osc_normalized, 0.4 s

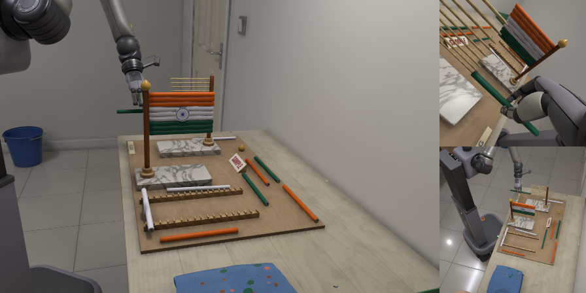R 255 -331 958, 8 -11 -99, -81 -58 0, 2, tips 13 29 104, 13 51 105, 5 37 60, -9 34 54. Base. Camera -643 -846 1257, 89 26 -37, 31 -95 6

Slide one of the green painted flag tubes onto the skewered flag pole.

[0.184, -0.267, -0.005, 0.000, 0.000, 0.000, 1.00, 0.000, 0.000, 0.000, 0.000, 0.000, 0.000, 0.000, 0.000, 0.000, 0.000, 0.000, 0.000, 0.000, 0.000, 0.000]
